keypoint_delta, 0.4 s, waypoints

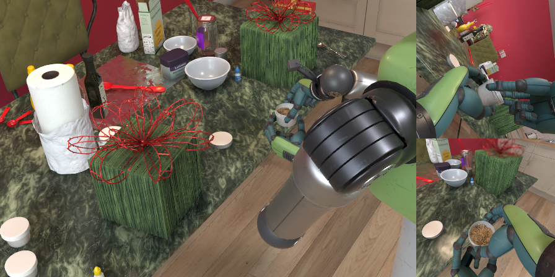R 166 813 1191, -49 87 9, 17 -1 98, 51, tips 15 11 124, 24 77 125, 6 76 125, -10 43 56, -22 42 51. L 159 837 1185, 16 -26 95, 99 0 -16, 48, tips 15 -15 124, 24 -80 125, 7 -78 125, -10 -40 61, -21 -40 55. Camera 932, -4 60 80, 100 6 0

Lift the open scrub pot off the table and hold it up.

R500500500499500496501500505t500497500i500503500m500502500r500499501l501499501 L500500499486500501514499497t502478496i499511498m500512497r500499497l500500498
